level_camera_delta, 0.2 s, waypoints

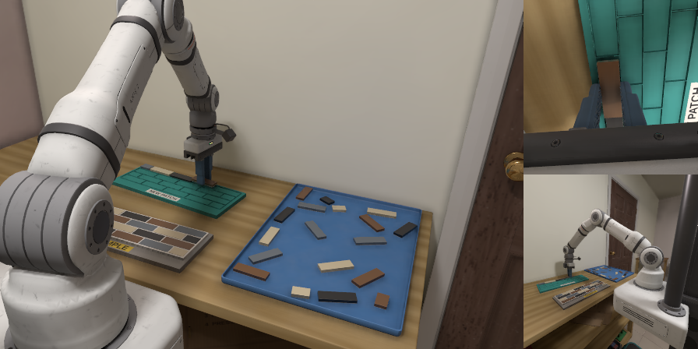R -138 515 1084, 0 100 0, -49 0 -87, 21. Base. Camera 549, 2 42 91, 100 -4 0

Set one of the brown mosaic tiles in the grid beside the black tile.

R500506500500500500479 B500500500
